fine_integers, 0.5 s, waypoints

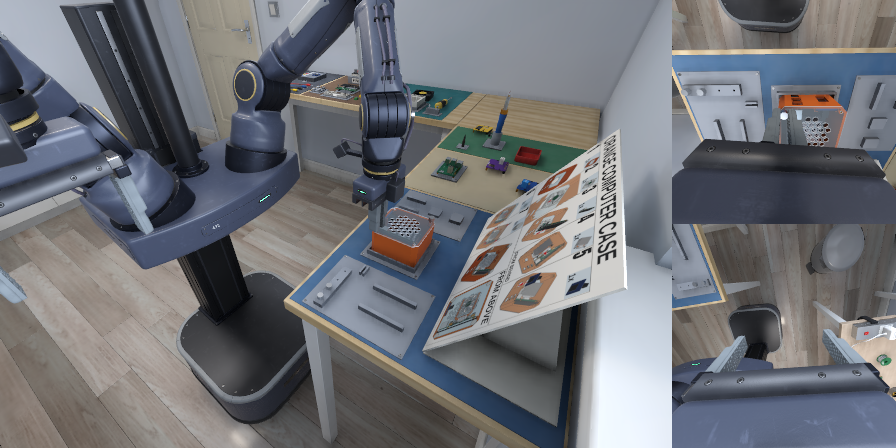R 362 -299 273, 0 0 -100, 0 -100 0, 110. L 460 124 83, 0 0 -100, 3 100 0, 10. Base. Camera 716 -312 484, -50 60 -62, 78 62 -4
36233,-29942,27331,-31410,13,24,11000,45989,12416,8280,-508,-31381,-6,1002,0,0,0

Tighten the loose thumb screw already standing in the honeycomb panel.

36243,-29961,27322,-31413,13,11,11000,45947,12447,8216,-624,-31367,-12,2500,2,2,0
